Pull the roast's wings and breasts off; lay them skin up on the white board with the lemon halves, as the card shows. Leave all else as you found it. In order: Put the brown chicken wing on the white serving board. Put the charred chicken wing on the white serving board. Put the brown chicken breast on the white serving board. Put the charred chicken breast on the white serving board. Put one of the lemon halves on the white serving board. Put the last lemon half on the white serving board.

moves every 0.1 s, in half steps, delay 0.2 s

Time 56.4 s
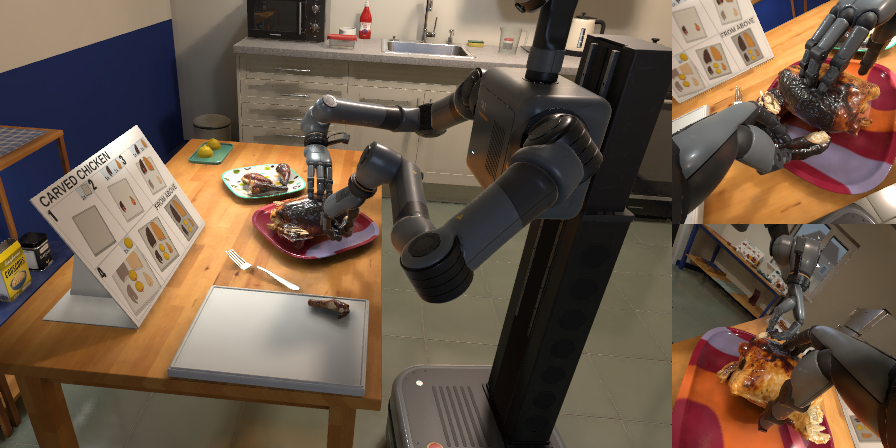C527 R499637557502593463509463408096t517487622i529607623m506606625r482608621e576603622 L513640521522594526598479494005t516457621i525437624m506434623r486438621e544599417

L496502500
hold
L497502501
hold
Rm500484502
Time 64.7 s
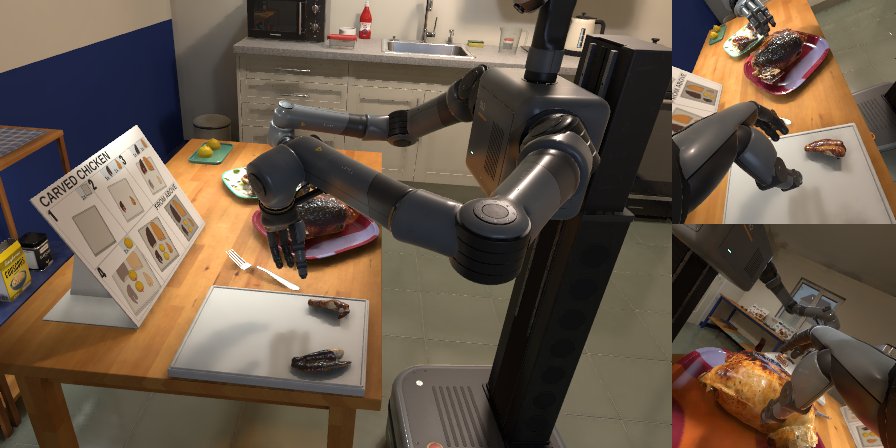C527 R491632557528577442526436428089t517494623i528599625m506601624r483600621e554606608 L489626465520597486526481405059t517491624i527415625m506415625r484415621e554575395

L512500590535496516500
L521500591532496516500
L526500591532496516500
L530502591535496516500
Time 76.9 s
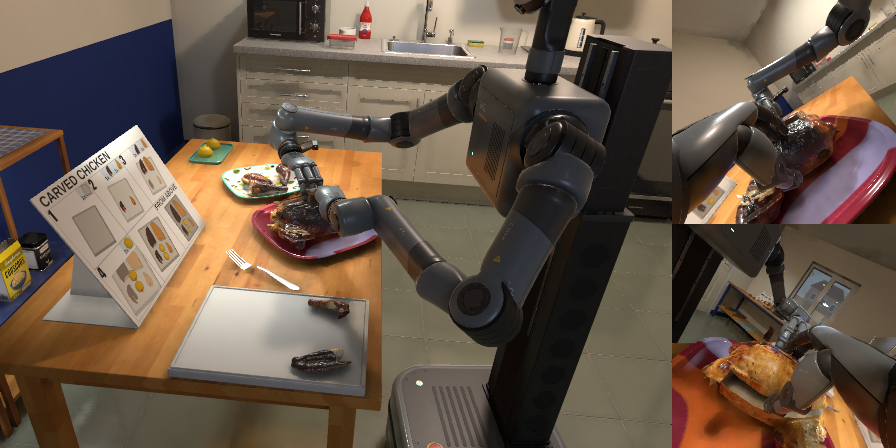C527 R492636553525584452529447421069t517505624i528590625m506590625r484589621e555607608 L503637530484582556528558423060t517491624i527415625m506414625r484415621e565614410

Ri501490501r499497500 Lm500503501
R498496499t502521499i501492501r499497500
R497492501t501519499i501493500m500501500r499497500
R496488502t501517499i501493500r499497500
R497486505t501516500i501493501r499497500
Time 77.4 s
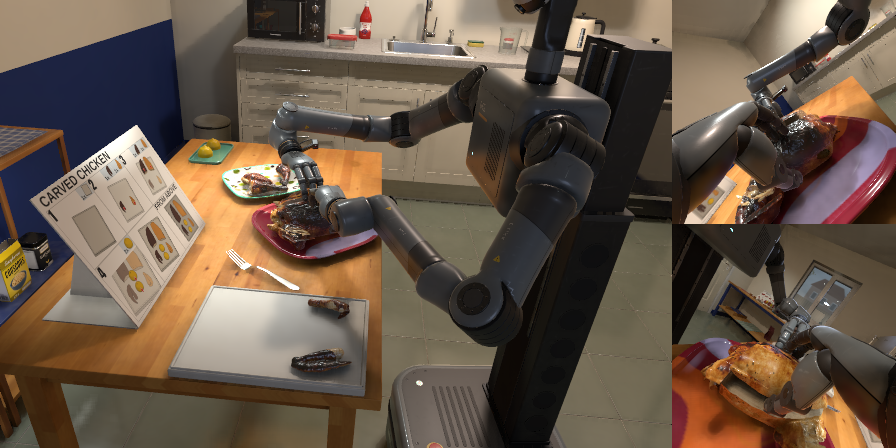C527 R492636553525584453529447421069t517505624i528591625m506590625r484590621e555607608 L503637530484582556528558423059t517491624i527416625m506414625r484415621e565614410

R496482507t501515500i501492501r499497500 Lm500504501
R495474509t501514500i501492501r499497500
R495466509t500514500i501492501r499497500 Lm500505501
R496464507i501492501r499497500
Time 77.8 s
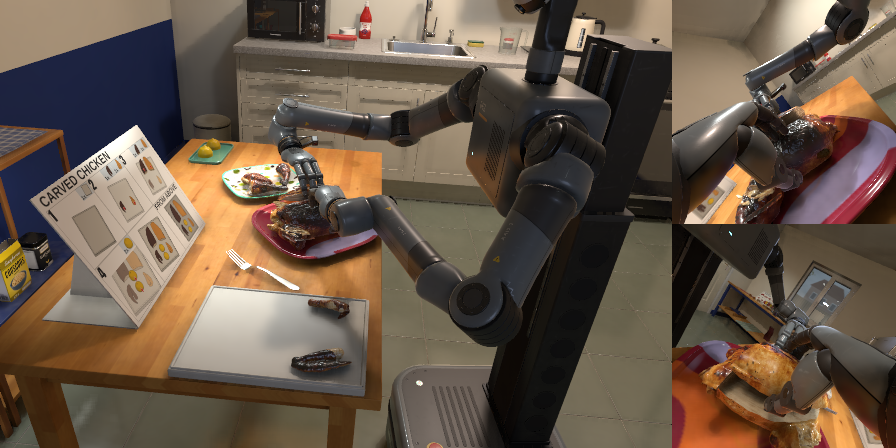C527 R492633554525584452529446421069t517506624i528592625m506591625r484590621e555605609 L503637530484582556528558423060t517491624i527415625m506414625r484415621e564614410

R497470505t500513500i501492501r499497500
R498484503i501492500r499497500 Li500501500m500506501
Ri501493500r499497500
Ri501493500r499497500
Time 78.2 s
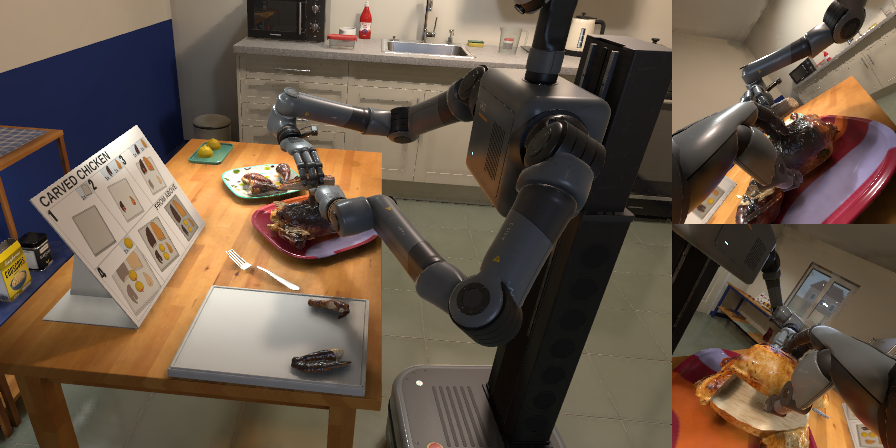C527 R491626555525584452529447421069t517505624i528592625m506591625r484591621e555604610 L503637530484582556528558423060t517491624i527415625m506414625r484415621e564614410

Ri501493501r499497500 Lm500506500
Ri501493501r499497500
Ri502493501r499497500 Lm500507500
R497502501i502493501r499497500
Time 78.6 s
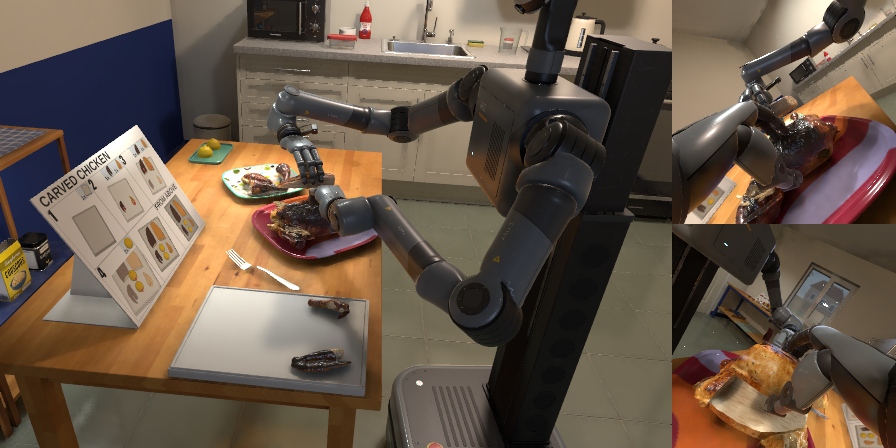C527 R491626555525584452529447421070t517505624i528592625m506591625r483591621e555604610 L503637530484582556528558423059t517491624i527416625m506414625r484415621e564614410

Ri502493501r499497500
Ri502493501r499496500
Ri502492500r499496500
Ri502492500r499496500
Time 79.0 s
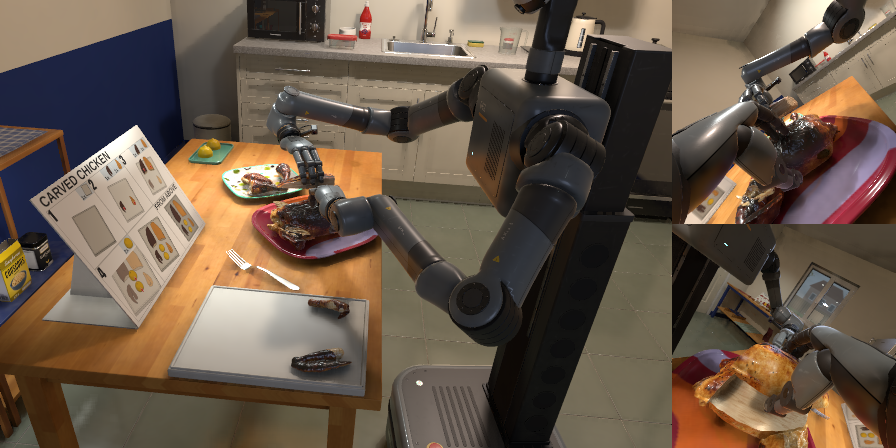C527 R491626555525584452529446421070t517505624i528592625m506591625r483591621e554604610 L503637531485582556528558423059t517491624i527416625m506415625r484415621e564614410

Ri502493500r499497500 Lm500507500
R499498502i502493501r499496500 L500508500
R499496502i502493501r499496500 L502496497
R499490502t500513500i502493501r499496500 L499478490497500498500m500507500
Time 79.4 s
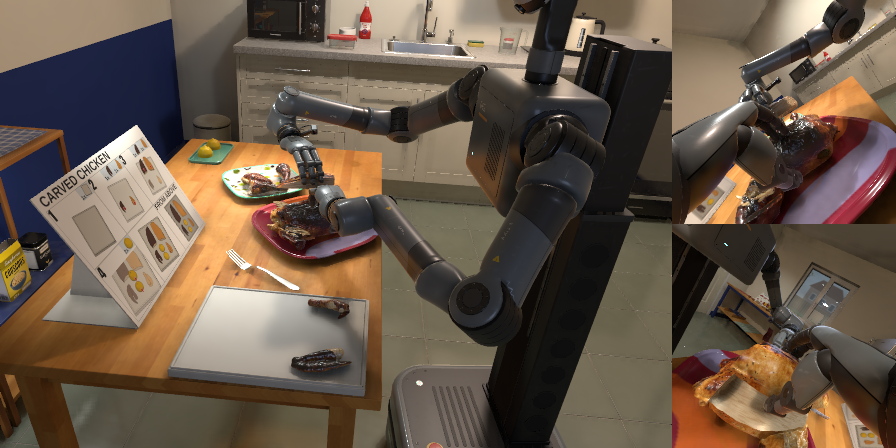C527 R491626555525584452529446421070t517505624i528592625m506591625r484590621e554604610 L503637530485582555528557423059t517491624i527416625m506415625r484415621e564614410

R499484502i502493501r499497501 L497456482500498500500
R501478498i502493501r499497501 L488448465500494500500m500497500
R500476496i502493501r499497500 L478456446497490498500m500495500
R496478484502502501500i502493501r498497500 L463470428495484497500m500495500
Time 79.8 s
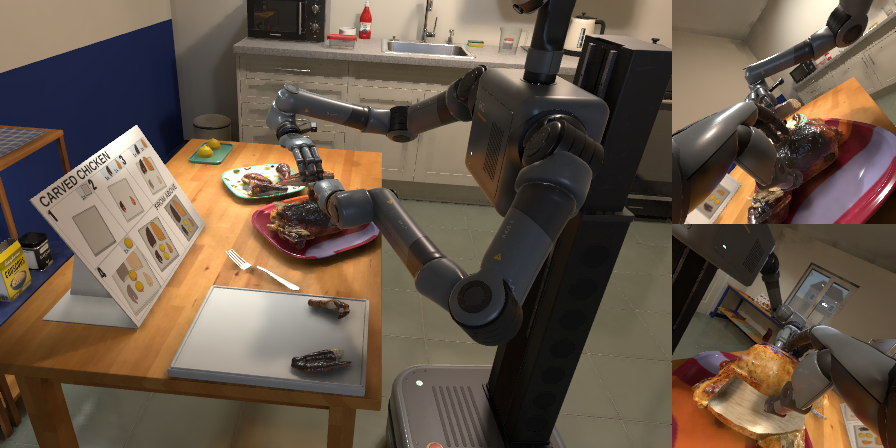C527 R491623555525584452529446421070t517505624i528592625m506591625r483591621e554603611 L502629525484583554531556423057t517491624i527416625m506420625r484415621e564611407

R489482471503504502500i502493500r498497500e491492499 L452484415493480496500
R483488449505506503500i502493500r498497500e484494491 L450492406493480496500
R477490431508510502500i502493500r498497500 L452496400493480496500
R474496418510510503500i502493501r498497500 L455498398493478496500
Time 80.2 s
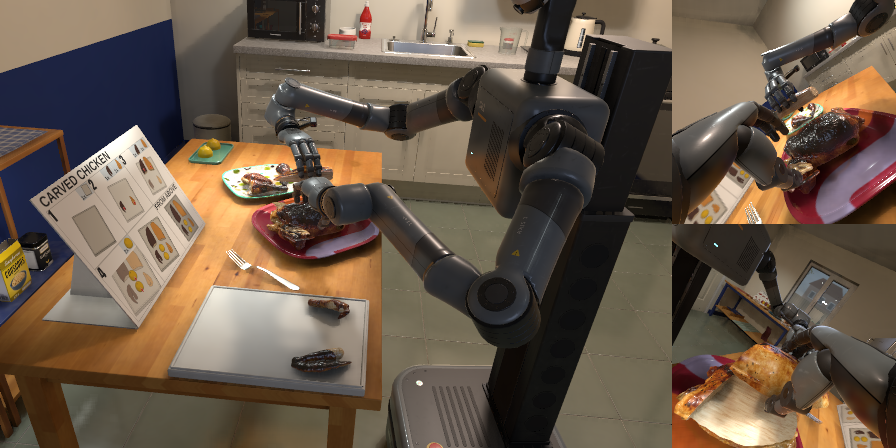C527 R489620549523586454527449419070t517505624i528592625m506591625r483591621e552602610 L493625509480585548542552425058t517491624i527416625m506416625r484415621e568603398

R473498411511512504500i502493501r498497500 L461498396491478495500
R475502407511512504500i502493501r498497500 L466494395491478495500
R475504407510512503500i502493501r498496500 L470494392492478493500
R475504407509512505500i502493501r498496500 L474496393493478496500
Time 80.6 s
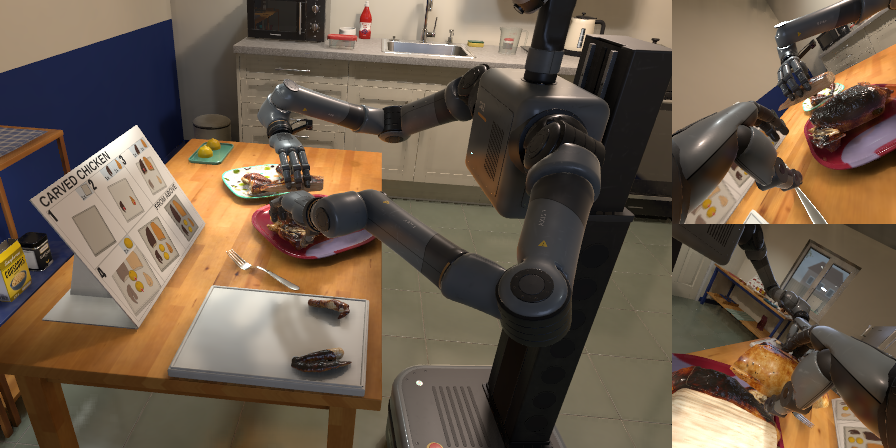C527 R483620530518590459521456413070t516505624i528592625m506591625r483591621e546602603 L484625486476589540555546431058t517491624i527416625m506416625r484415621e575594389

R476504405510512506500i502493501r498496500 L480496391493478496500
R479506405511512504500i502493500r498496500e468492460 L487496391491476495500
R481506406511514504500i502493500r498496501 L492496391491476495500
R481506406510514506500i502493501r498496501 L497496390491478495500
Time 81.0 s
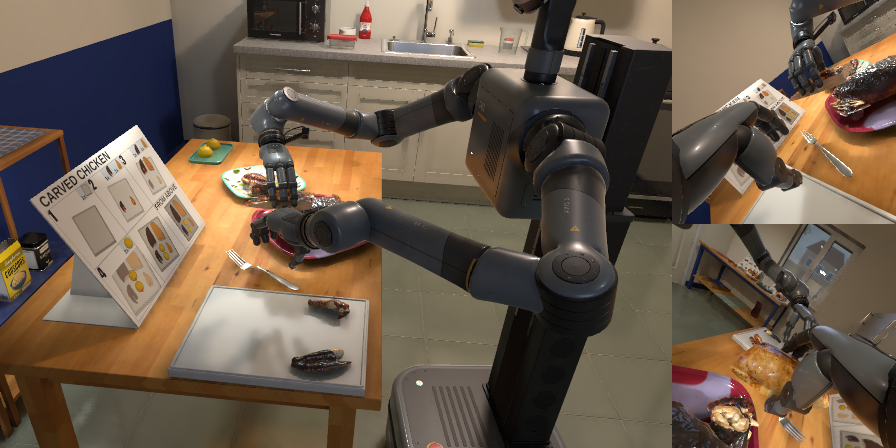C527 R478622510513593465515463408070t516505624i528592625m506591625r483591621e539602594 L480624462473591531568540439058t517491624i527416625m506416625r484415621e583583383

R483506405510512506500i502493501r498497500 L501496390491478495500
R486508404511512504500i502493501r498497500 L506496390491478495500
R489508403511512504500i502493501r498497500 L510496390492478493500
R491512407510512506500i502493501r498497500 L510494399491480495500
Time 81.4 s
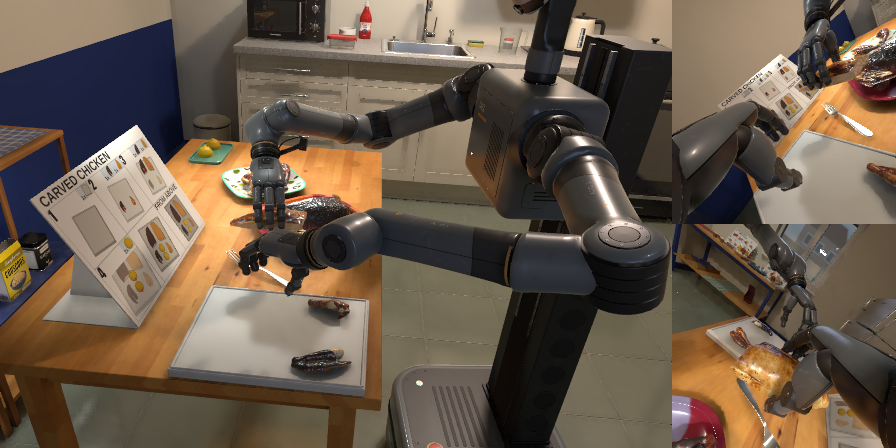C527 R474624490508596472507472404070t516505624i528592625m506591625r483591621e533600582 L480624438472594521579534449058t517491624i527416625m506416625r484415621e592569380

R493520413510512506500i502493500r498497500 L511496414493482496500
R494530418510512506500i502493500r498497500 L508498438495486497500
R496540424510512506500i503493500r498497500 L505498459497492498500
R496546431509512505500i503493501r498496500 L501498478498496499500
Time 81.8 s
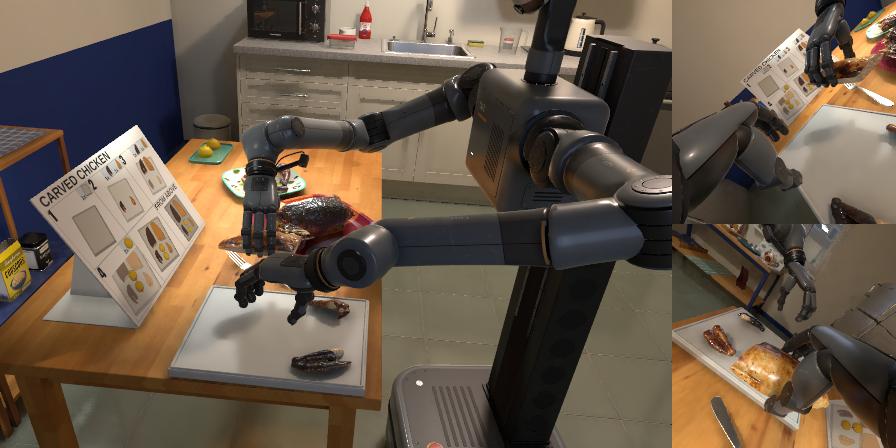C527 R472629469502598481499481402070t516505624i528592625m506591625r483591621e529598569 L482623418473596513586530459058t517491624i527416625m506416625r484415621e597555380

R498550439507510504500i503493501r498496500
R499550451505506503500i503493501r498496500
R498550460503504502500i503493501r498496500
R498544471i503493501r498496501
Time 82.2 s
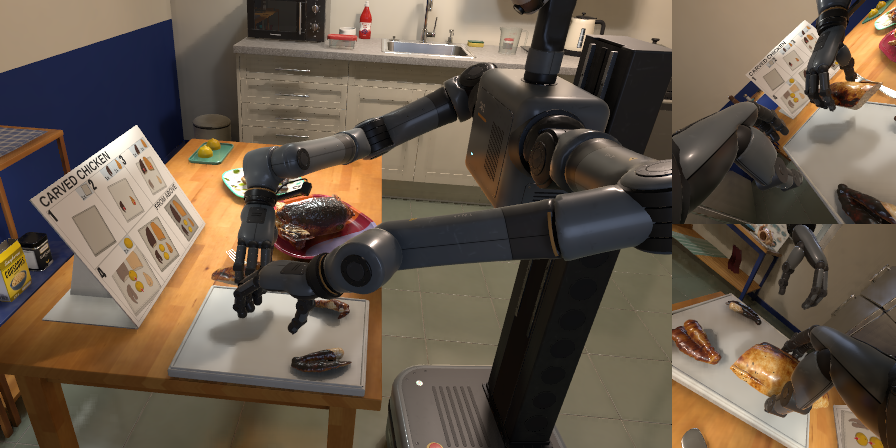C527 R472639458500599485493486401070t516505624i528592625m506591625r483591621e529598556 L482623416473596512587529460058t517491624i527416625m506416625r484415621e597552381

R498536480501502503500i503493501r498496501
R498530492i503492501r498496500
R500522496i503492501r498497500
R498512499i503493501r498497500
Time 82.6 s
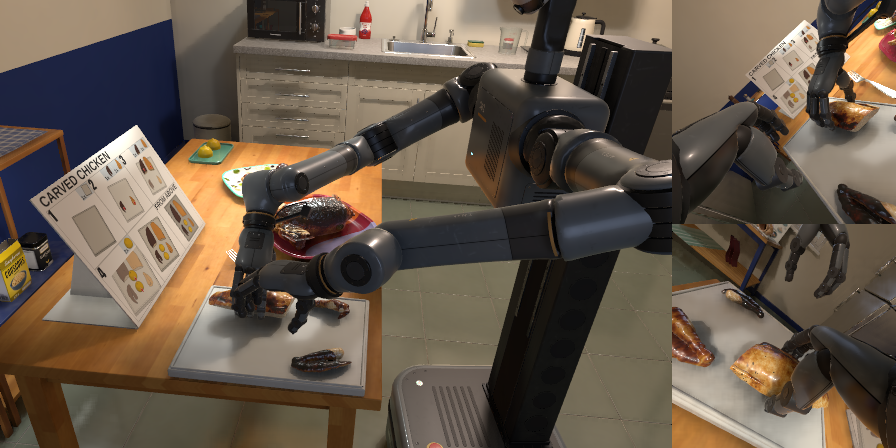C527 R472647453499599487492487401070t516505624i528592625m506591625r483591621e530599550 L482623416473596512587529460058t517491624i527416625m506416625r484415621e597553381

R500506500i503493500r498497500
Rt501515499i502490500m500498500r498497500
Ri502490500r498497500
Ri502491500r498496500
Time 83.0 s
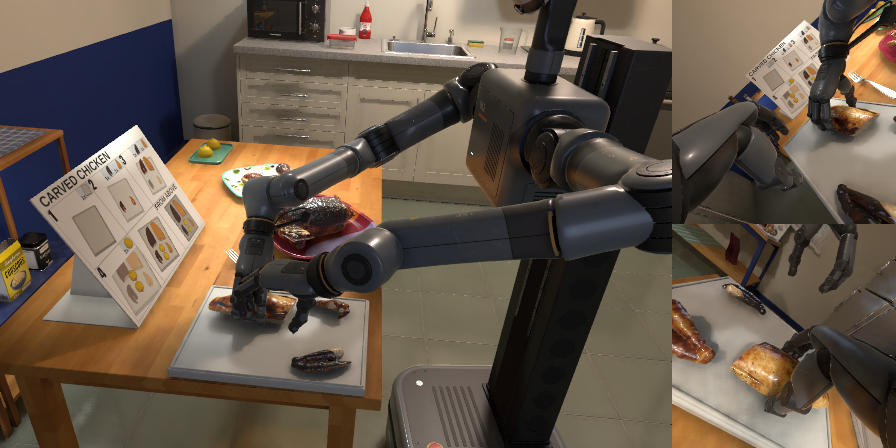C527 R471649453499599487492487401069t516505624i528592625m506591625r483591621e530599549 L482623416473596512587529460058t517491624i527416625m506416625r484415621e597553381

R500504500i502491501r498496500
R500498500500500500500i502491501r498496500
Ri502491501r498496500
Ri502491501r497496500
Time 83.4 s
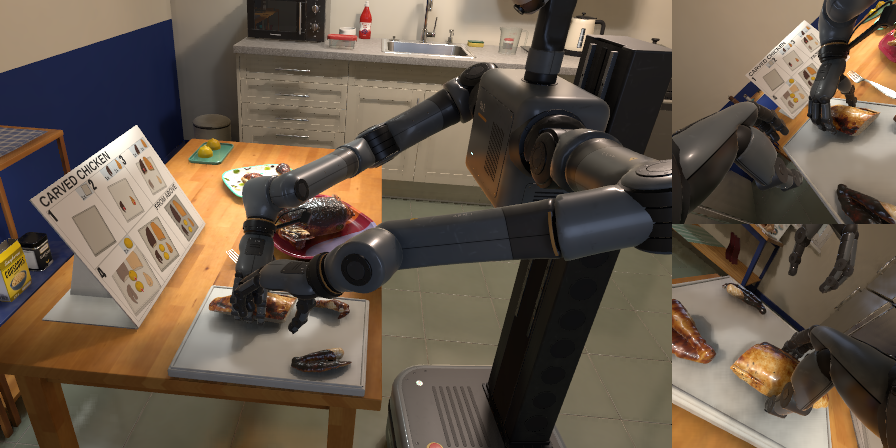C527 R471649453499599488492488401069t517505623i528592625m506590625r484590621e530599549 L482623416473596512587529460058t517491624i527416625m506416625r484415621e597553381

Ri502491501r497496501
Ri501492501r498497501 Li500499500m500499500
R500500500t500507500i501496500r499498500 Lt500506500i501494500m500494500r500495500
Rt500499500i500499500m500501500r500500499 Lt500512500i501488500m500488500r499489500
Rt500499500i500501500r500501499 Lt500516500i501486500m500484500r499486499
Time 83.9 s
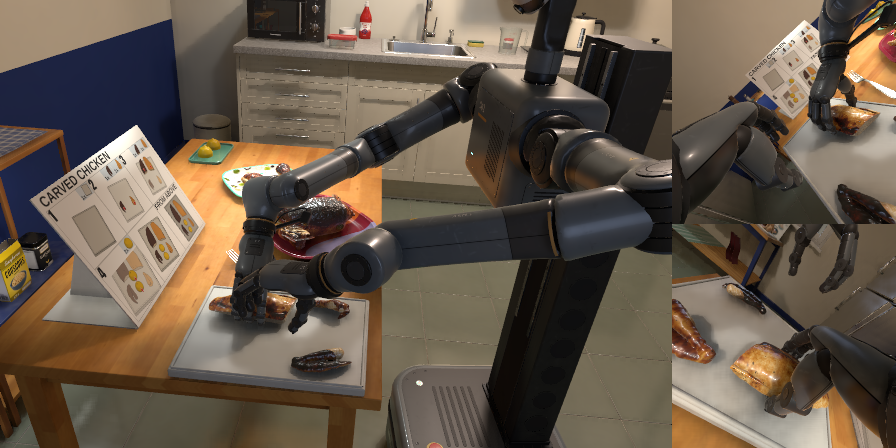C527 R471649453499599487492487401069t517505623i528592625m506590625r483591621e530599549 L482623416473596512587529460061t517492624i527414625m506414625r484414621e597553381

Rt500499500i500502500m500502500r500502500 Li501490500r499489499
Rt500499500i500502500m500503500r500502500 Li501495500
Rt500497500i500503500m500504500r500503500 Li500498500
Rt500489500i501508500m500509500r499508500
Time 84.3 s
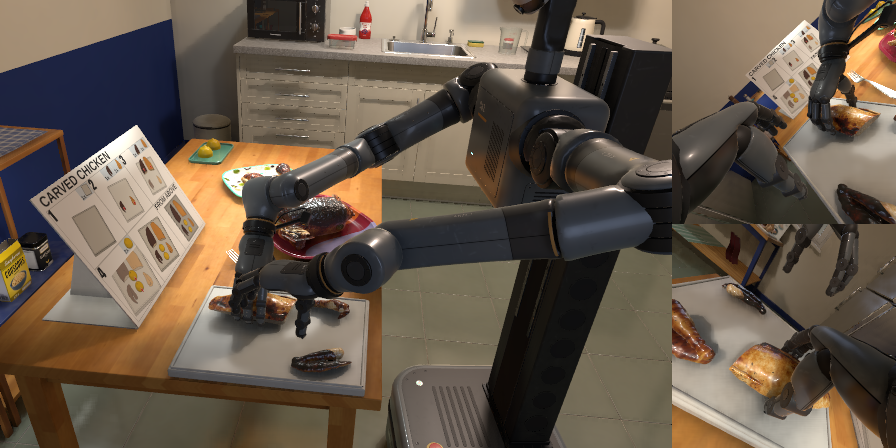C527 R471649453499599487492487401073t517503623i528595625m506592625r483593621e530599549 L482623416473596512587529460092t517508623i528400625m506399625r483399621e597553381

Rt500487499m500509500r499508500
Rt501489498r499507500
Rt501496499r500503500
Rt500500501
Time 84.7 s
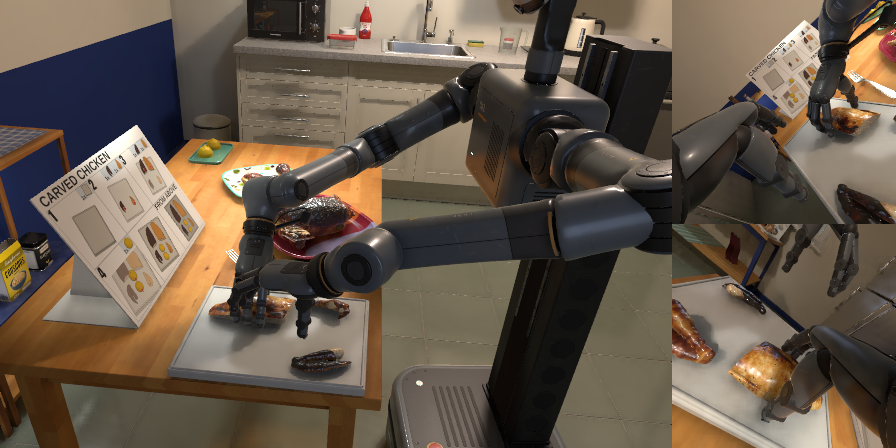C527 R471649453499599487492487401093t516492623i529603625m506601625r483601621e530599549 L482623416473596512587529460093t517508623i529399625m506398625r483399621e597553381

hold
hold
hold
hold
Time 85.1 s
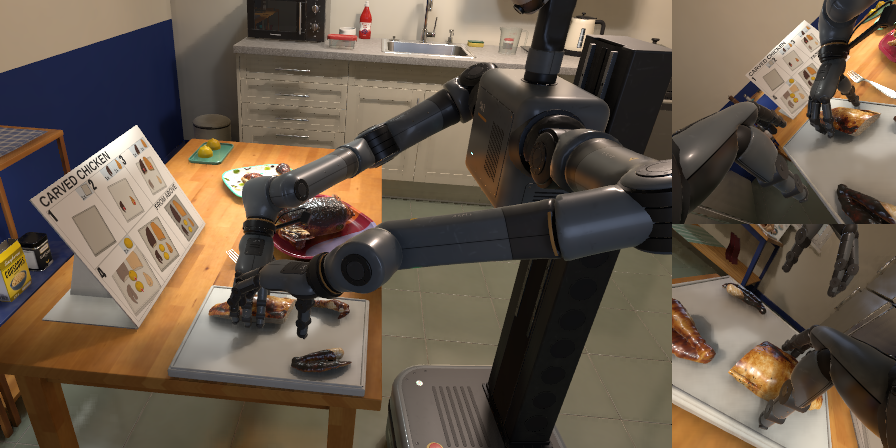C527 R471649453499599487492487401095t517490623i529603625m506603625r482602621e530599549 L482623416473596512587529460093t517508623i529399625m506398625r483399621e597553381

R500502500
R500500500498500499500
R501492498
R501482498t500501500
R499470497
R498458499
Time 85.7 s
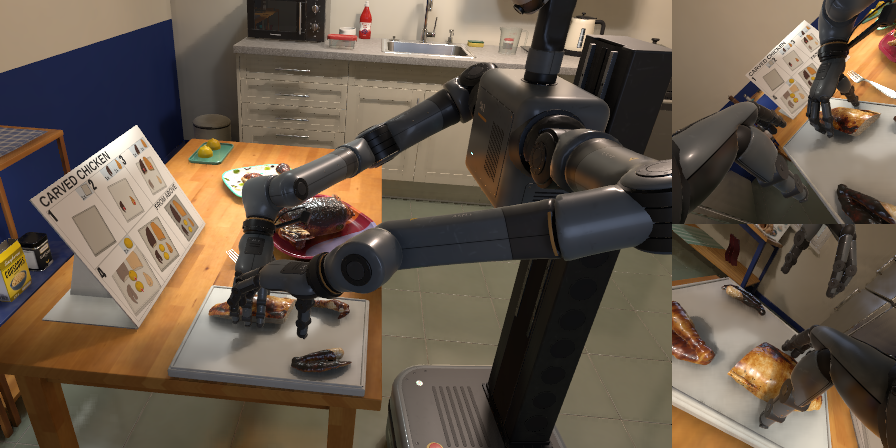C527 R471647452499599486492486401094t517491623i529603625m506603625r482602621e530599549 L482623416473596512587529460093t517508623i529399625m506398625r483399621e597553381

R499448502
R498442515502504501500
R496438530502508501500
R492440549503512499500
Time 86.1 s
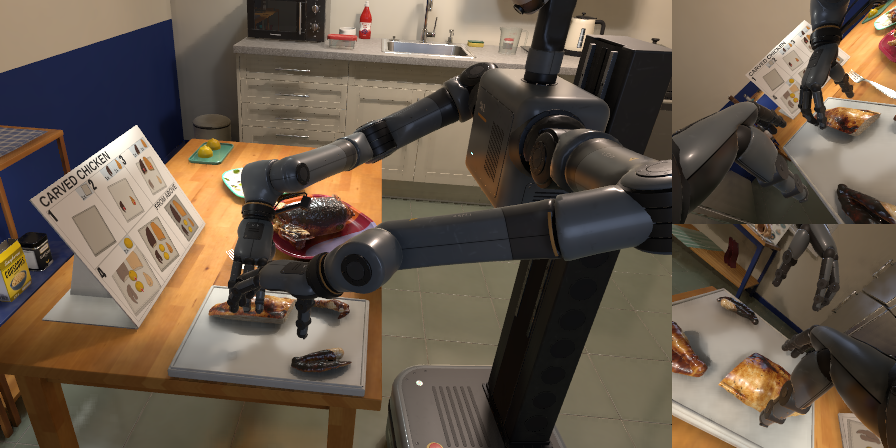C527 R471635454498599487490487401094t517491623i529603625m506603625r482602621e528596552 L482623416473596512587529460093t517508623i529399625m506398625r483399621e597553381

R488446569504518500500
R485452586506522501500 L500500504
R484458595506524501500 L500500512500502500500
R486466600507526500500 L499498530502506501500
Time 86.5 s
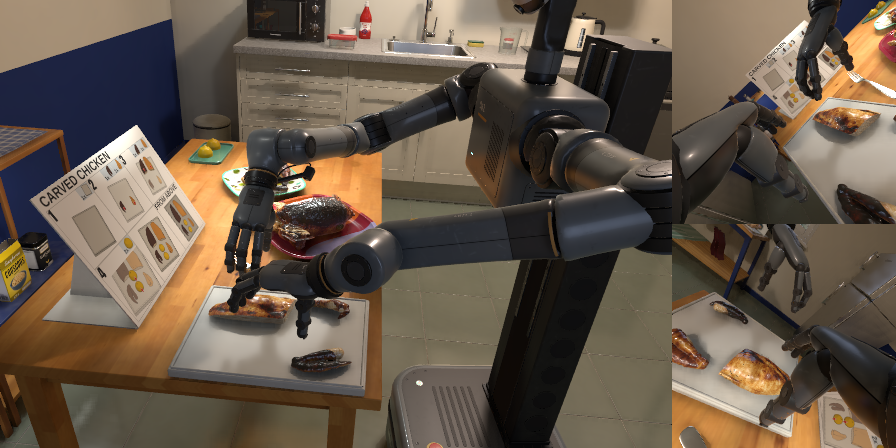C527 R468624470495599491476490403094t517491623i529603625m506603625r482602621e527596565 L482623417473596512587529460093t517508623i529399625m506398625r483399621e597553381

R486476603509528501500e511496576 L494498550503510502500
R488486604509528501500e517496575 L493498572503514502500
R487492606509528501500 L492496593505518503500
R489496607509528501500 L493496604507520504500
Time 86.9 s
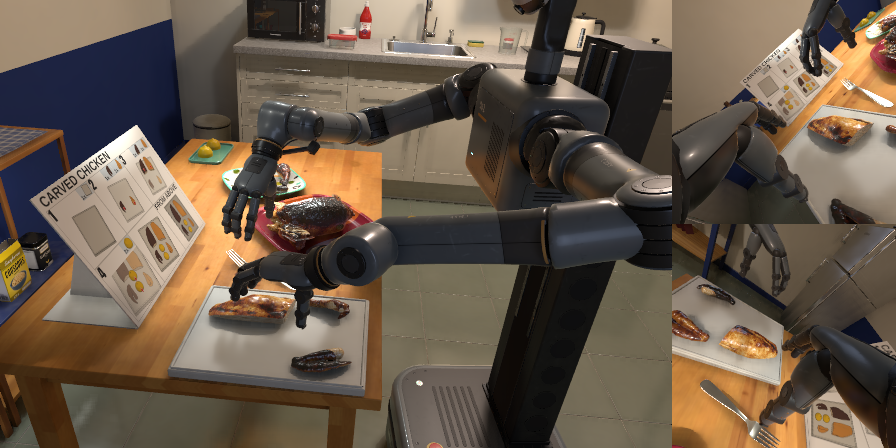C527 R465619490493600497459494409094t517491623i529603625m506603625r482602621e530596582 L481622427473595515584531454093t517508623i529399625m506398625r483399621e595561380

R491498608508528502500 L493498607507520504500
R495500608508528502500 L497500609507520504500
R498500607509528501500 L501500609508520502500
R501498607509528501500 L504502609508520502500
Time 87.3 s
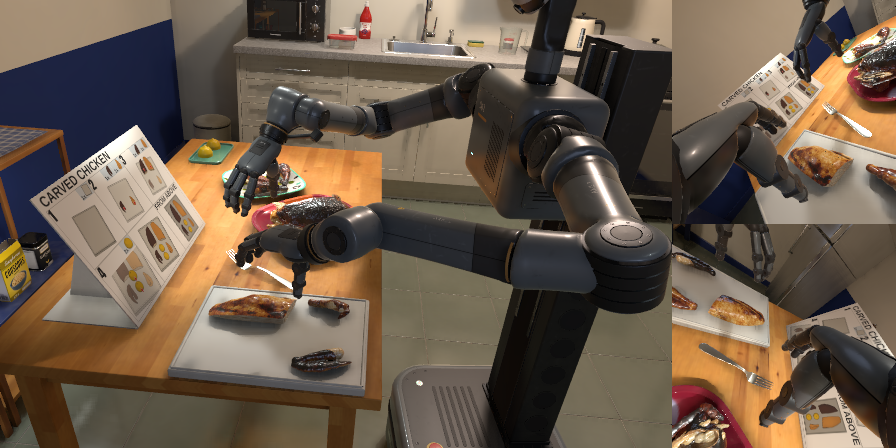C527 R463619513492600504441498419094t517491623i529603625m506603625r482602621e537596596 L480622450474594524575535444093t517508623i529399625m506398625r483399621e588576381

R505498607508528502500 L504502609507522504500
R509500607508528502500 L507502608507522504500
R509500607509530501500 L512500607507520504500
R512498607507530500500 L518500605507520504500
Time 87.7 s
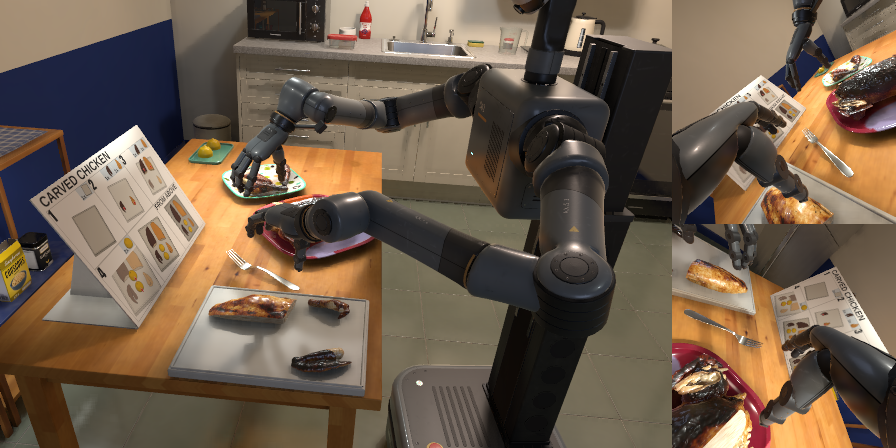C527 R464619540492599512423502436094t517491623i529603625m506603625r482602621e546595609 L481622476477591533563540434093t517508623i529399625m506398625r483399621e577589386

R517498607509528501500 L522502605507520504500
R522498605509528501500 L525502605507520504500
R525500605508528502500 L527504606507520504500
R528500604508528502500 L528506604507520504500
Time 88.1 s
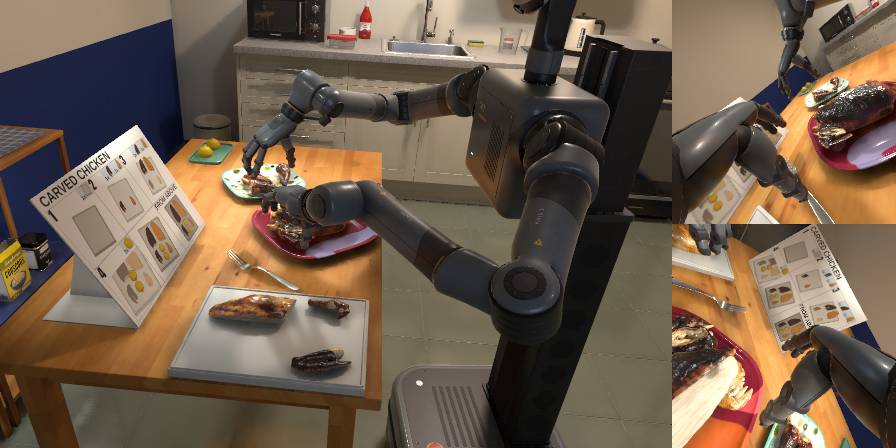C527 R468618563495598519411504454094t517491623i529603625m506603625r482602621e557592620 L485623500480589541551545427093t517508623i529399625m506398625r483399621e568598395

R530498603509528501500e561466542 L530512600505520503500
R533498602509528501500 L531518599505520503500
R536498602509526501500 L533524595508520502500
R540500599507526500500 L532526588508518502500
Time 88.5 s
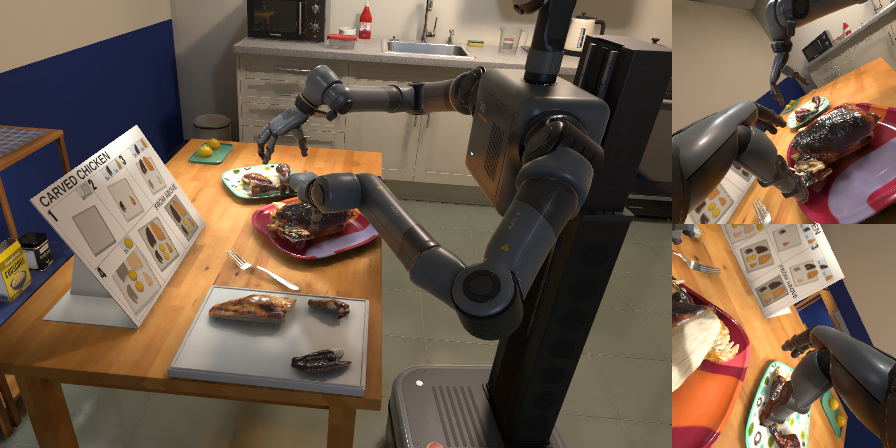C527 R475618585498597525404505474094t517491623i529603625m506603625r482602621e571586629 L492626522484587547539549422093t517508623i529399625m506398625r483399621e560606406

R542498599506528501500 L529524577505514503500
R545498598508528502500 L522518557503510502500
R545498598509526501500 L516512537503508502500
R548500597509526501500 L510508519
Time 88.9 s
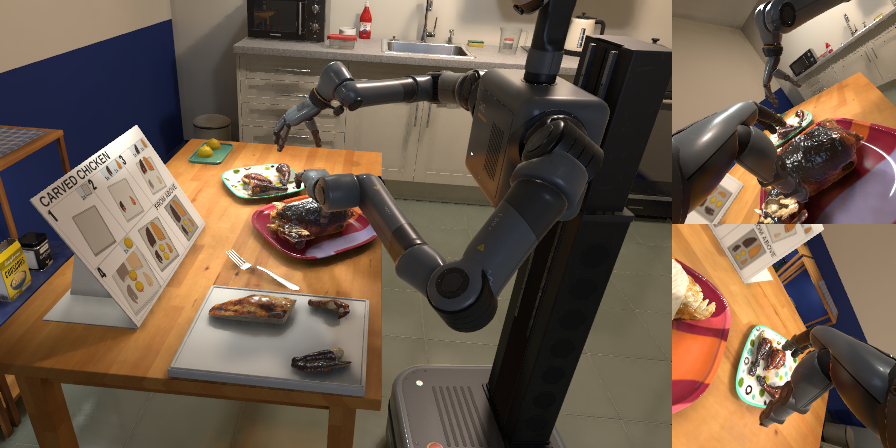C527 R482618604501596529400504492094t517491623i529603625m506603625r482602621e586579634 L497630536488585551531552420093t517508623i529399625m506398625r483399621e555612416

R549500595509526501500
R550500596507526500500
R553500596507526500500 L500500500
R553502596509528501500
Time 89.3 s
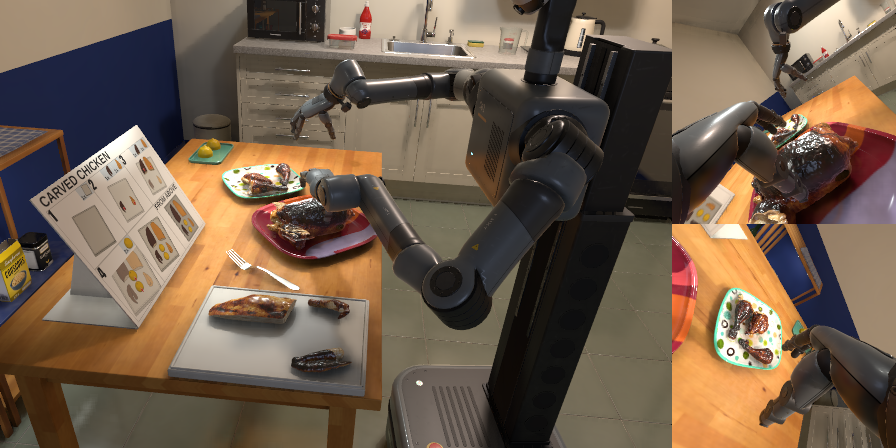C527 R494617628507594533401503513094t517491623i529603625m506603625r482602621e600579635 L498631538488585552529553420093t517508623i529399625m506398625r483399621e555612417

R553502596509528501500
R551500587507524500500
R545500577507520500500
R533502559504516500500
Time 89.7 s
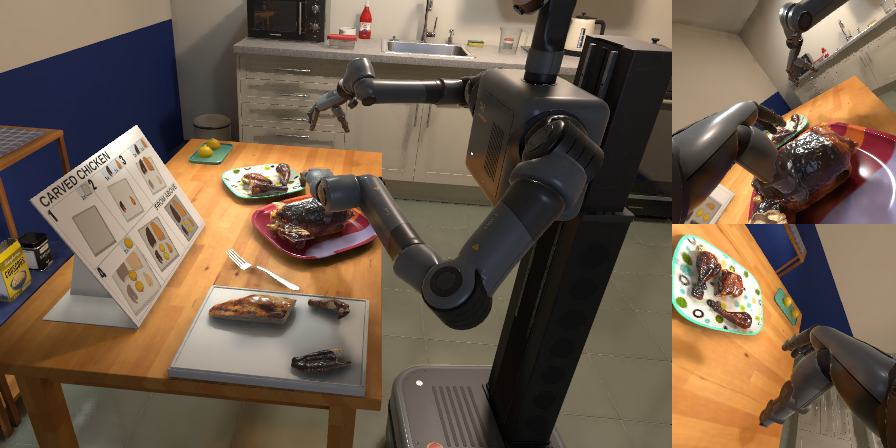C527 R505617647513592536405501531094t517491623i529603625m506603625r482602621e610584633 L498631539488585552529553420093t517508623i529399625m506398625r483399621e555612417

R522502538503512499500
R511500520503506499500
hold
hold
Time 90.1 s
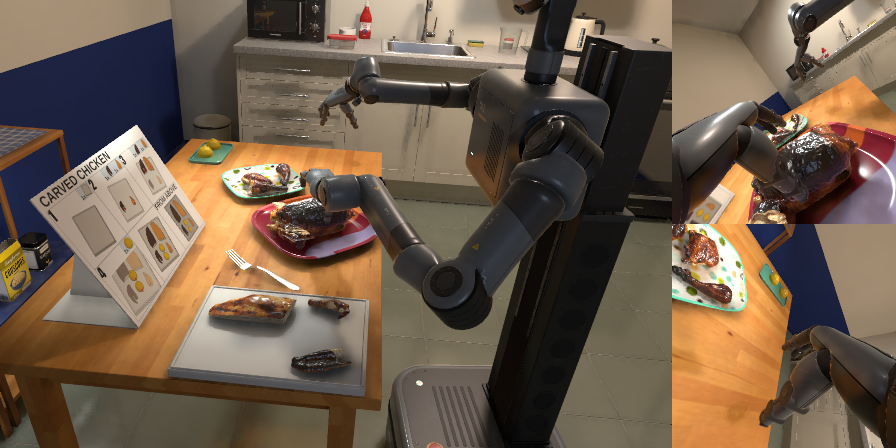C527 R509618655515592537407500538094t517491623i529603625m506603625r482602621e614586632 L498631539488585552529553420093t517508623i529399625m506398625r483399621e555612417

hold
hold
hold
R501498498
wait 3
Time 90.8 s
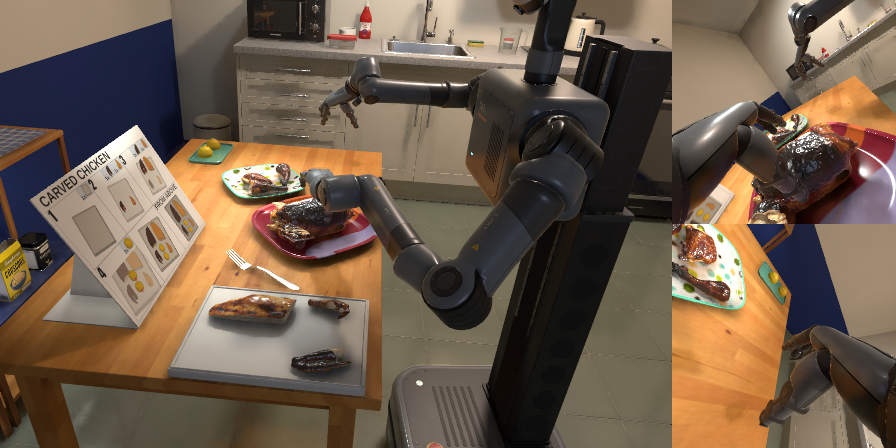C527 R509617655515591538407500538094t517491623i529603625m506603625r482602621e614586632 L498631539488585552529553420093t517508623i529399625m506398625r483399621e555612417

L502506501503500502500
L502514501508498502500
L502524501510496503500
L502530504511496504500
